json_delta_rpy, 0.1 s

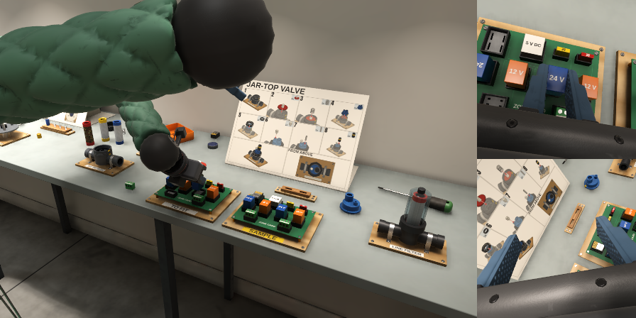R 784 -303 316, 63 -44 -64, -57 -82 0, 90. L 668 -265 77, 68 24 -70, 33 -94 0, 21. Base. Camera 137 -977 577, 62 64 -44, 72 -69 1

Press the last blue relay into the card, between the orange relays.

{"left": {"grip": 0.00}}
